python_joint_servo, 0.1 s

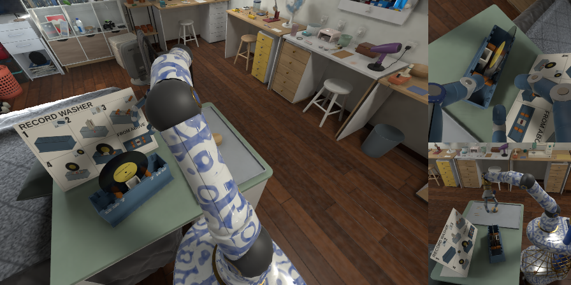R joints -20 35 -45 79 -122 -107 137, 514 93 278, -21 68 -70, 95 30 0, 43, tips 0 -30 146, 26 15 146, -26 14 147. Torso joints 533. Base. Camera 9 113 705, 58 -32 -75, -49 -87 0
arm.servo_j([-0.341, 0.614, -0.779, 1.386, -2.130, -1.873, 2.397])
arm.gripper.move(0.043)
arm.move_thumb(0.000, -0.030, 0.146)
arm.move_index(0.026, 0.015, 0.146)
arm.move_middle(-0.026, 0.014, 0.147)
torso.move(0.533)
base.move(0.000, 0.000, 0.000)

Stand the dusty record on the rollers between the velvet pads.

finish()
